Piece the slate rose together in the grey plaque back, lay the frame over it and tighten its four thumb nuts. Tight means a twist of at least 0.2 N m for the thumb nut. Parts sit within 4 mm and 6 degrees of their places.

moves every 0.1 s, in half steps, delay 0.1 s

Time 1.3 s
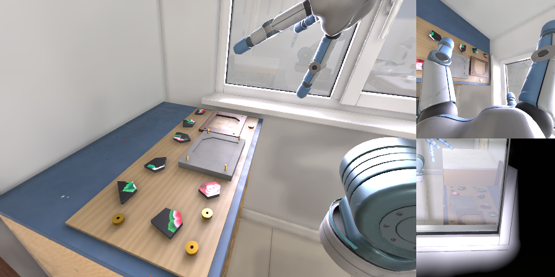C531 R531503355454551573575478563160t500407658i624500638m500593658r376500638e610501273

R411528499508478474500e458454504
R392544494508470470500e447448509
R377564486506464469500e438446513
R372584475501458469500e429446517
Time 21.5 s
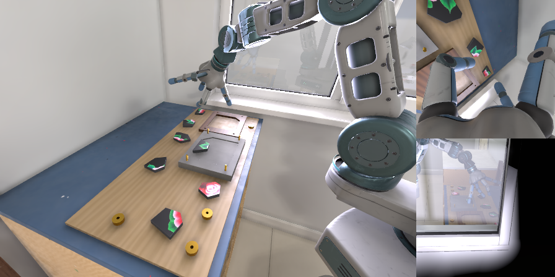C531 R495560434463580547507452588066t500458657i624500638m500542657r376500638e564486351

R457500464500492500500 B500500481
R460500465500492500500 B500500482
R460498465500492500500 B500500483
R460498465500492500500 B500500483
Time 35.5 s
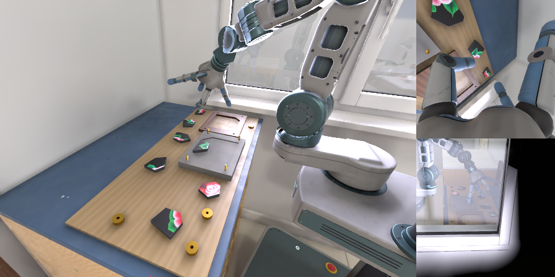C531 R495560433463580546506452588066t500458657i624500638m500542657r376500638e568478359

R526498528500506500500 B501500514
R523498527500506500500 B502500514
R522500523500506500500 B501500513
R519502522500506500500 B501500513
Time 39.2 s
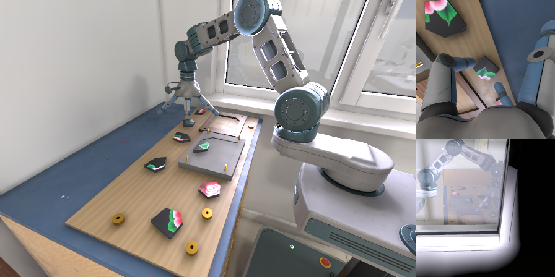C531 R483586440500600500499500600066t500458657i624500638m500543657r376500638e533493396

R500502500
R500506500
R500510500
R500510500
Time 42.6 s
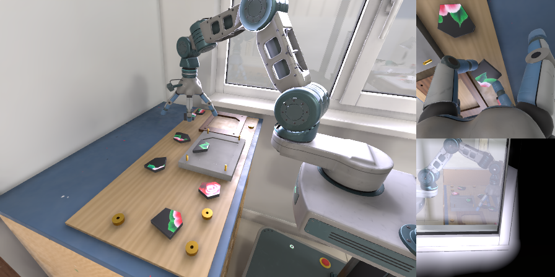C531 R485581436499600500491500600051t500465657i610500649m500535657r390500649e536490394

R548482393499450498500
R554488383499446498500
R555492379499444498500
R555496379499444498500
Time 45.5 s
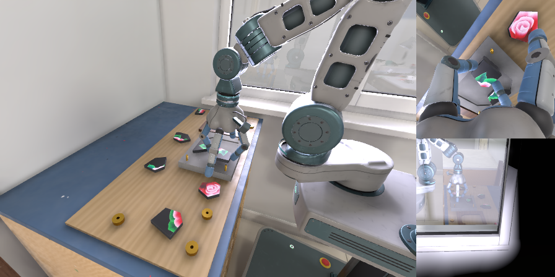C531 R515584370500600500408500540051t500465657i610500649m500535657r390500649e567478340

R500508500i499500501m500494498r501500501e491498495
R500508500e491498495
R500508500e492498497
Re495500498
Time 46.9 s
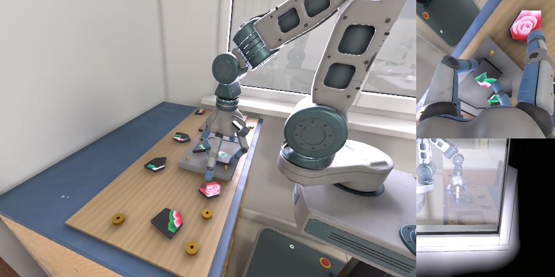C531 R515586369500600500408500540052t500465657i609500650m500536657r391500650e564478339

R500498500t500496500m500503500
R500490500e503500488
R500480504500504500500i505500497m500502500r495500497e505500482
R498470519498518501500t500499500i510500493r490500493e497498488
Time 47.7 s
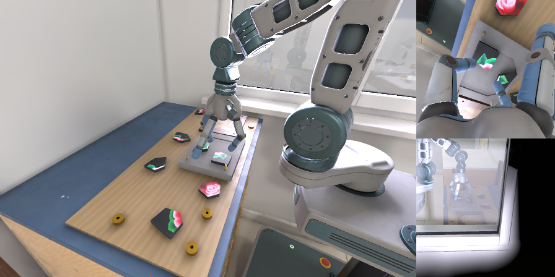C531 R513578383500600496433503574059t500461657i621500641m500539657r379500641e559477343

R482492611490596493500
R482494611491598491500
R483494613493598490500
R482498611493598490500
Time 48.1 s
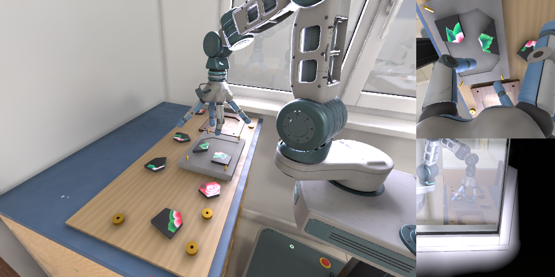C531 R509576406502599489499511599060t500461657i624500639m500539657r377500639e548480363

R482502611492598488500
R483506613493596485500
R482508611495596485500
R483508609494596483500
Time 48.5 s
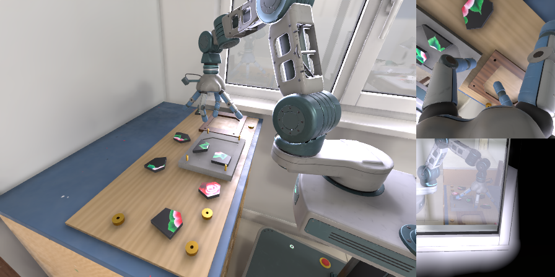C531 R505577430503598482566511575060t500461657i624500639m500539657r376500639e541488386

R483510609494594483500
R487514596495584485500
R489518577496568486500
R493518547499542492500
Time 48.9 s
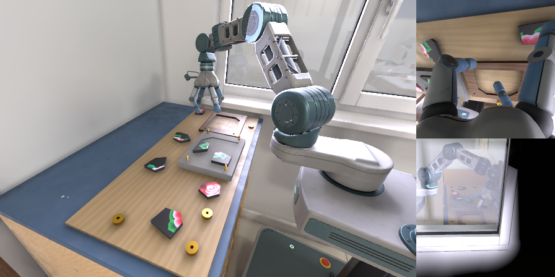C531 R502580450504597477597502523060t500461657i624500639m500539657r376500639e540500409

R495516522499520498500
R495508504500506500500
hold
hold
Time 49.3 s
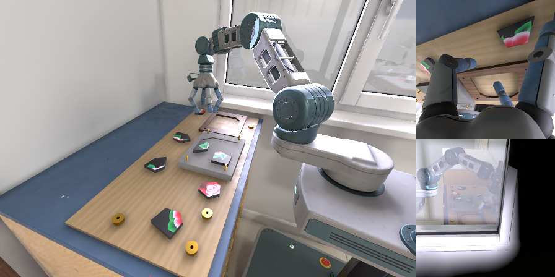C531 R502582453503597476599500514060t500461657i624500639m500539657r376500639e540502413

hold
hold
hold
R500506500
R498514501
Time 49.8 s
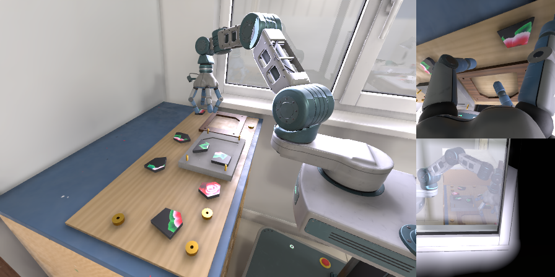C531 R502582453503597476599500514060t500461657i624500639m500539657r376500639e540502413

R499520503
R501522502
R500520500
R498518496
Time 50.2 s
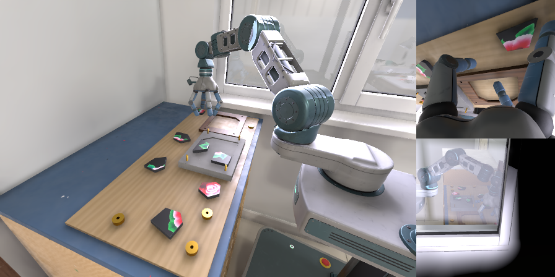C531 R502587453503597476599500514060t500461657i624500639m500539657r376500639e539504413

R496512486
R495504478
R492500473i501500499
R492500473
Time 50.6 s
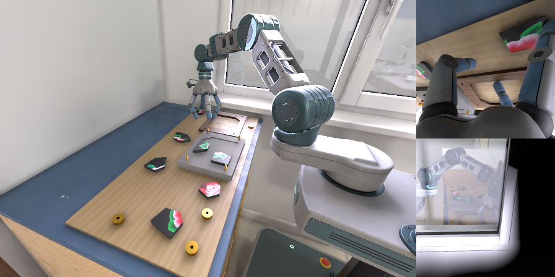C531 R501589450503597476599500514060t500461657i624500638m500539657r376500639e538503411

R494500476i501500498
R496498482i499500500
R498498490i499500501
R498498496
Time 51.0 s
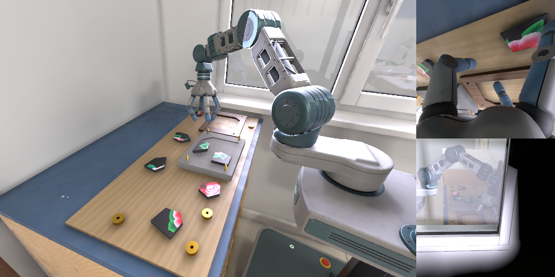C531 R500588445503597476599500514060t500461657i624500637m500539657r376500639e537501407

R498488501
R499476503
R502470504
R503472503
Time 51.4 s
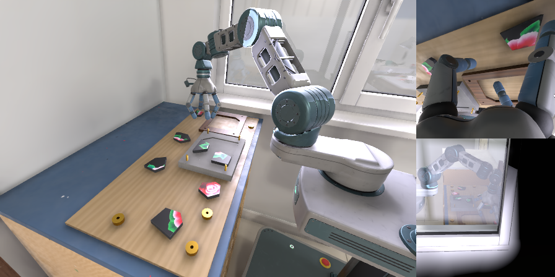C531 R499584446503597476599500514060t500461657i624500638m500539657r376500639e537500406

R502482504
hold
R500500500
hold
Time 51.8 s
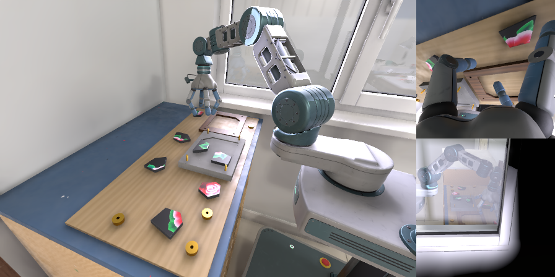C531 R500582446503597476599500514060t500461657i624500638m500539657r376500639e538499407

Rt500499500m500501500
R499494503501494502500
R496486511502484504500
R491482524507460510500
R489484538511436515500e489514494
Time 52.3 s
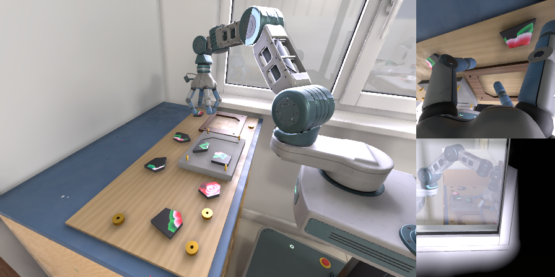C531 R499580448503597478597502523061t500460657i624500638m500540657r376500639e538500407

R485488549516416515500
R484494556518406516500
R483502558519402513500
R484510556518408510500
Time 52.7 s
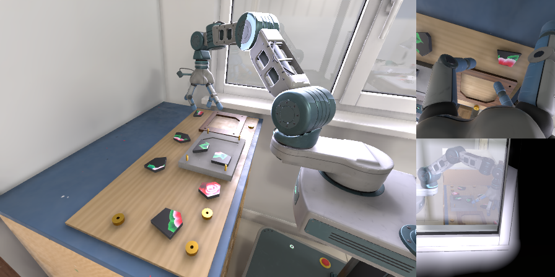C531 R496578458501599489565507576061t500460657i624500638m500540657r376500639e534504407

R484522542515428504500
R489530529512450501500
R496530515507474501500
R498524505
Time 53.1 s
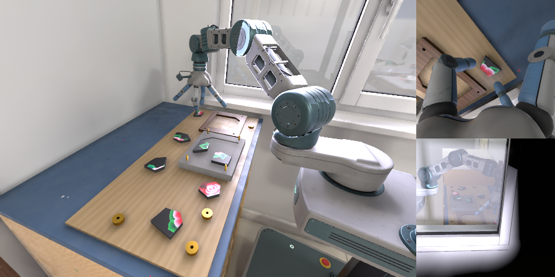C531 R493583467500600498522501597061t500460657i624500638m500540657r376500639e532508408

R500514500
R499506498502500499500
hold
R500500500
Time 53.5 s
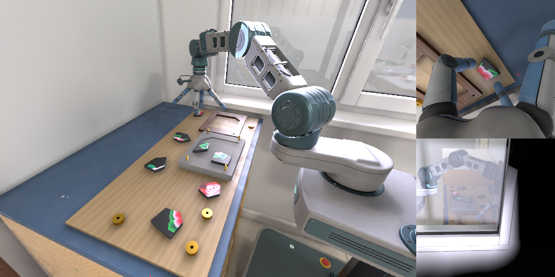C531 R493586467500600499521501598061t500460657i624500638m500540657r376500639e531508408

hold
R500504500
R500508500
R500512500
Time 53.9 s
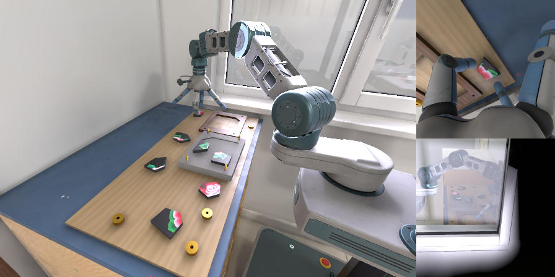C531 R493586467500600500521500598061t500460657i624500638m500540657r376500639e531508407

R500512500
R500510500
R500510500
R500510500
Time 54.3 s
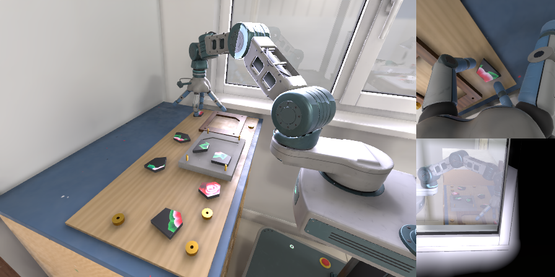C531 R493589467500600500521500598061t500460657i624500638m500540657r376500639e531509408

R500512500
R500512500
R500510500
R502506499
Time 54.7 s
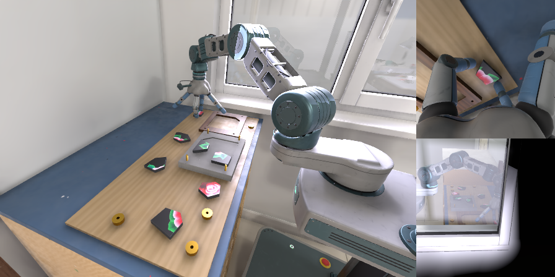C531 R493591467500600500521500598061t500460657i624500638m500540657r376500639e531509408

hold
hold
hold
R500502500501502502500t500512500m500488500
hold
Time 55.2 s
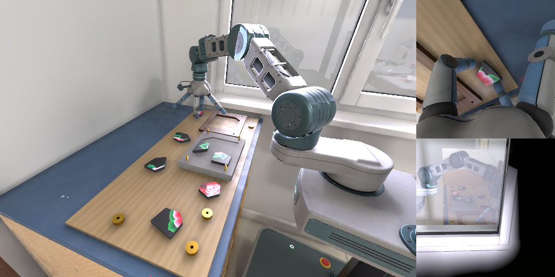C531 R493592467500600500521500598061t500460657i624500638m500540657r376500639e531509408

Rt500502499m500497499
Rt500504498i498500502m500494498r502500502
Ri495500504r504500504
Ri494500505m500495499r506500505
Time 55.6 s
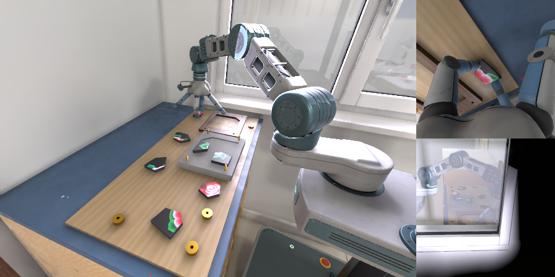C531 R493592467499600500522500598046t500467657i623500639m500532657r377500639e531509408

Ri494500505r505500504
Ri493500505r504500503
Ri493500505r505500504
R500498500r506500504
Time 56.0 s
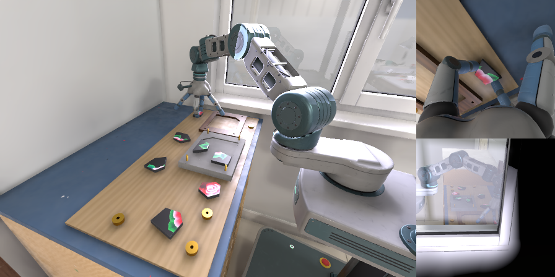C531 R493592467500600500522500598045t500468657i615500646m500532657r383500644e531509408

R500488500i496500503
R499476498500498500500
R502456495500494500500r503500502e503488488
R504444485500484500500
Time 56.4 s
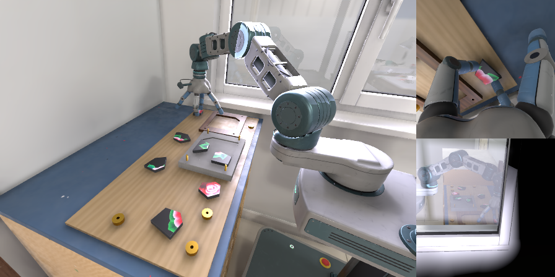C531 R493587466500600500520500598045t500468657i610500649m500532657r389500648e531508406

R512450459500460500500
R520466434502436499500
R526480411501416497500
R529488399499402498500
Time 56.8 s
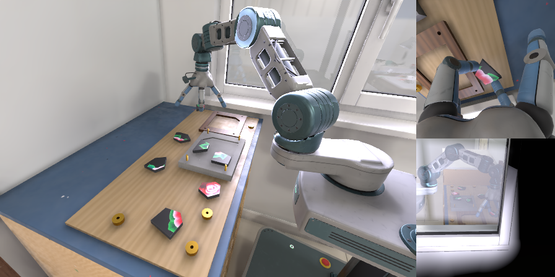C531 R496579457499600501486499599045t500468657i610500649m500532657r391500650e534500398

R533492395499396498500
R535492394499394498500
R534492392501394497500
R533496393501396497500
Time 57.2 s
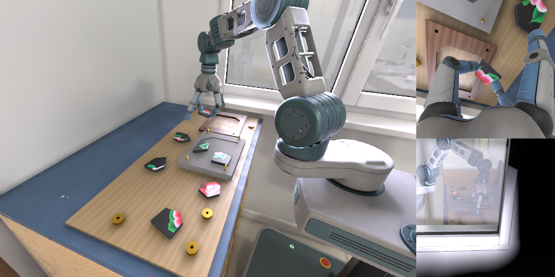C531 R504577432499600501416498554045t500468657i610500649m500532657r391500650e542486375

R533500393498396496500
R533502393498396496500e532478415
R533506395498394496500
R534506392501394497500
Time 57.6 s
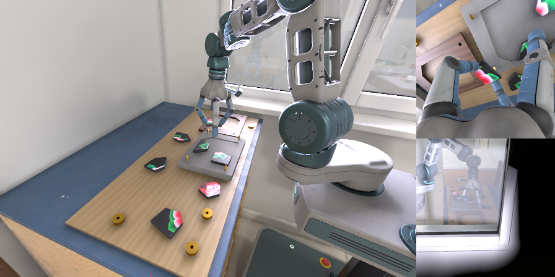C531 R510578412499600501401499490045t500468657i610500649m500532657r391500650e547481361

R533508393501396497500
R532508396499398498500
R529510405498406496500
R527514420498420496500
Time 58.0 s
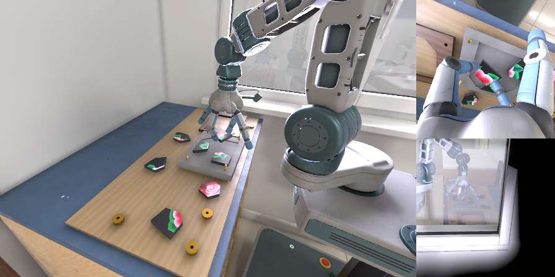C531 R518580388499600501441500419045t500468657i610500649m500532657r391500650e558478340

R517516446499448498500
R509514472500472500500
R502508490
R501502497499498498500
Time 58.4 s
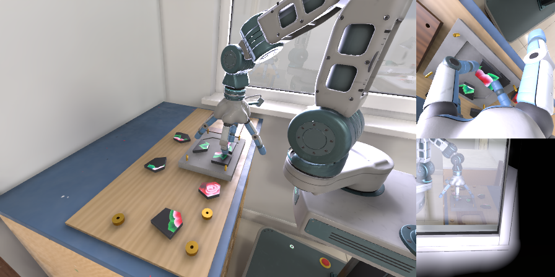C531 R520583380499600501465500406045t500468657i610500649m500532657r391500650e562477336

Rt500502500i499500500m500494498
hold
hold
R497502499
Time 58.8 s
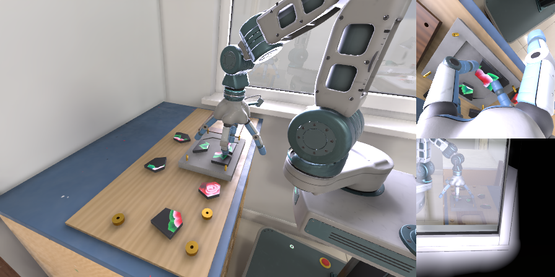C531 R520583380500600500465500406045t500468657i609500649m500532657r391500650e561477336

R495504498500502500500
R497506497
R499506498
R500504500
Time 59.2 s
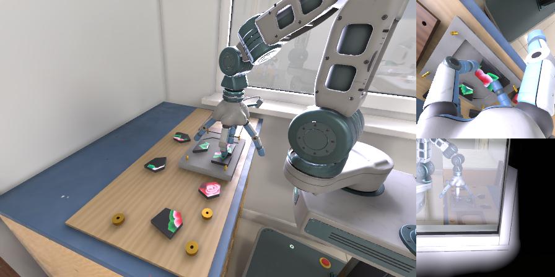C531 R520584379500600500464501407045t500468657i609500649m500532657r391500650e561477336

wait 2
Rm500496499
Rt500501500m500499500
Rt500499500m500501500
Rt500497500m500503500
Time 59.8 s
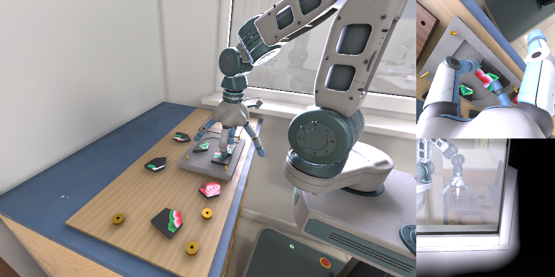C531 R520584379500600500464500407046t500467658i609500649m500532657r391500650e561477337

R498490501501502502500t500495500m500505500
R497478503503508503500t500486500i507500495m500514500r493500495
R487466510509524511500t500488500i510500493r489500492
R475456518516544521500i509500493r488500491
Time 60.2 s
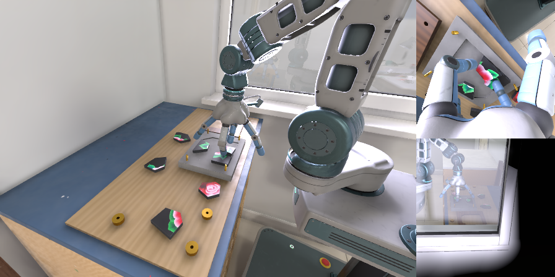C531 R519582380499600502462501408059t500460658i610500648m500538657r390500649e562477335

R463454525521564532500i507500495r491500493
R453456532522578543500i505500496
R448460535519582551500i504500497r497500497e523500459
R447462537512582556500i503500497e512498468
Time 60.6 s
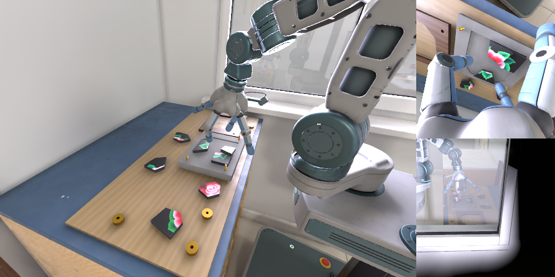C531 R510572387479595523421497439075t500452658i621500641m500547657r377500639e570478325

R444472541501582555500
R439484545487582550500i502500499
R436502547471582533500
R437520546457580517500
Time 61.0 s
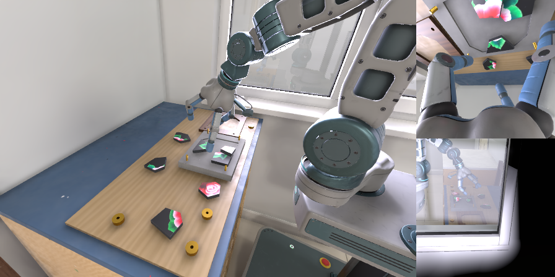C531 R497566396465586538407464495075t500452658i624500638m500547657r376500638e564477329

R437532546450580501500
R441538544449582488500
R444542541452580480500
R449546538459576477500
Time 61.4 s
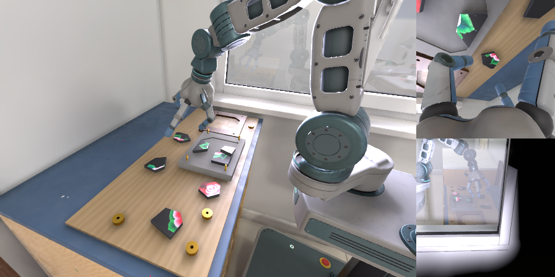C531 R487572403482596524420472553075t500452658i624500638m500547657r376500638e548480345

R461548531471560480500
R474546521483540486500
R487536510492518493500
R495526504
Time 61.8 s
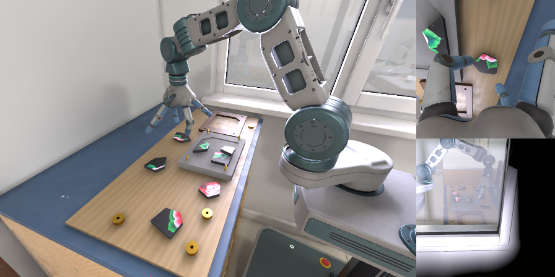C531 R478583409505600503451500587075t500452658i624500638m500547657r376500638e527492366

R500514500500500500500
hold
hold
hold
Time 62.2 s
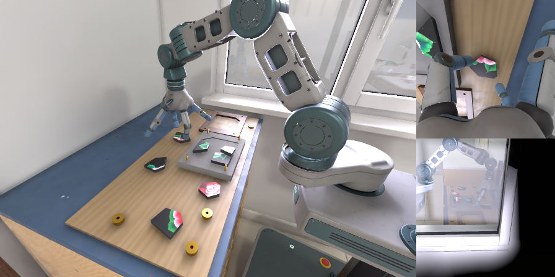C531 R478586409506600503452500588075t500452658i624500638m500547657r376500638e526493366

Rt500497500m500503500
R500504500
R501508502t500498500
R501512502501500502500
R500512500
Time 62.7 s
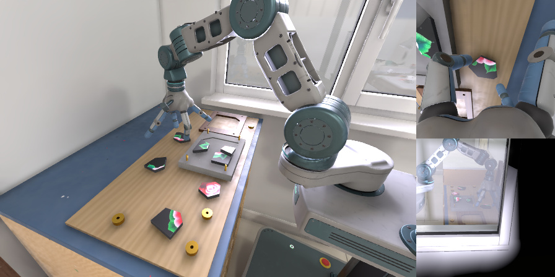C531 R478587410505600503452500588080t500450658i624500638m500549657r376500638e526493366

R499512498
R500512500
R500512500
R500510500
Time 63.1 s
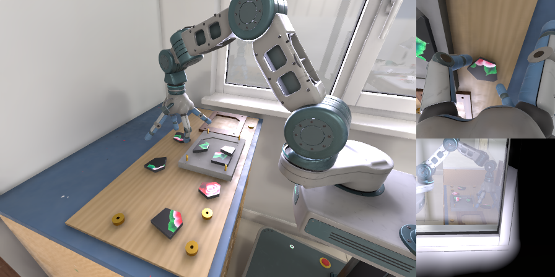C531 R478590410505600503452499588081t500450658i624500638m500549657r376500638e526494367

R500510500
R500510500
hold
R500502500
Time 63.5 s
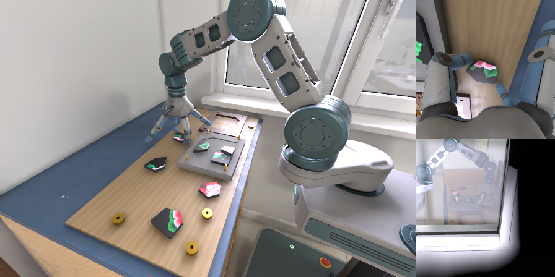C531 R478591410505600503452499588080t500450658i624500638m500549657r376500638e525494367

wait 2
R500502500t500512500m500489500
R502502499499498498500t500503500i499500501m500496500r501500500
Rt500505499i496500503m500494499r503500503
R499504503500500500500t500505499i495500505m500494499r506500505
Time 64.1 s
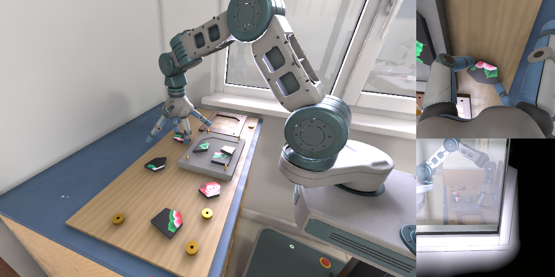C531 R478592409506600503451500587070t500455658i624500638m500544657r377500639e525495367

Ri494500505r507500506
Ri493500505r507500505
Ri495500504r507500505
R500502500i494500504r506500504
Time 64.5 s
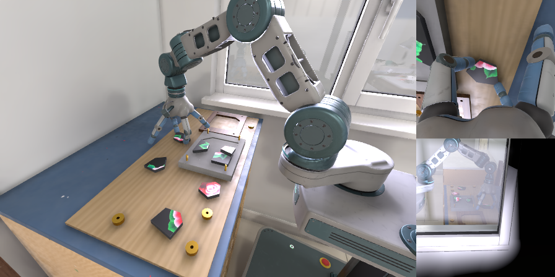C531 R478592409505600502451501587066t500457657i616500645m500542657r385500645e525495367

Ri494500504m500495499r505500504
R500500500
R500492500
R501480502
